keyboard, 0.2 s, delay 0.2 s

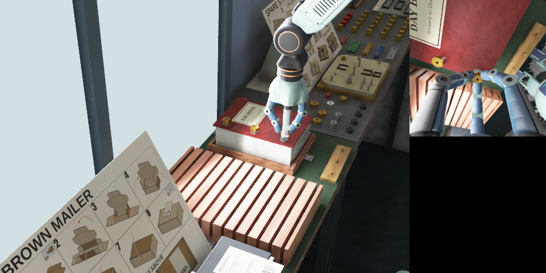R 200 783 1189, 1 100 -1, 81 -1 -59, 15, tips 0 -16 146, 13 7 146, -13 7 146. Base. Camera 894, 0 56 83, 100 0 0

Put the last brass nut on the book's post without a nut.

> f4 x15
